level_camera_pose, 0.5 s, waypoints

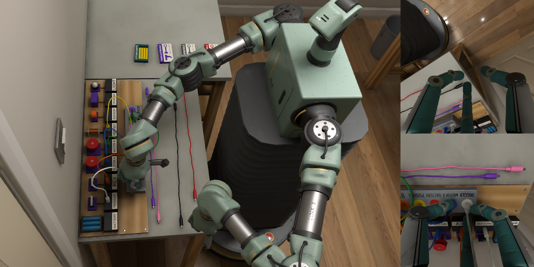R -65 1227 558, -4 100 -1, -40 -3 -91, 29, tips 0 -37 147, 13 7 146, -13 8 147. L 160 1206 391, 1 100 -5, 10 -5 -99, 30, tips 0 37 147, 13 -8 147, -14 -8 147. Base. Camera 1297, 10 85 52, 99 -12 0
R484807390496600499460497409029t500500500i500500500m500500500 L540802348501600495510495401030t500500500i500500500m500500500 B500500500

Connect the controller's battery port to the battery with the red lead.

R487793396498600499460499408029 L540802348501600495510495401029
